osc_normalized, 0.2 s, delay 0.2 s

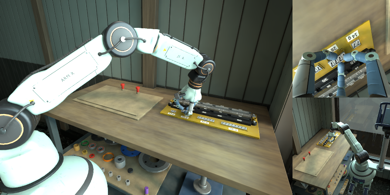R -376 -549 31, 24 -14 -96, 48 -84 24, 19, tips 0 -19 132, 13 8 131, -16 9 133. Base. Camera -548 171 414, 43 -81 -40, -88 -47 0

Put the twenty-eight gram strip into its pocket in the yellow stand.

[-0.005, -0.001, -0.044, -0.001, -0.007, 0.000, 0.78, 0.000, 0.000, 0.000, 0.000, 0.000, 0.000, 0.000, 0.000, 0.000, 0.000, 0.000, 0.000]
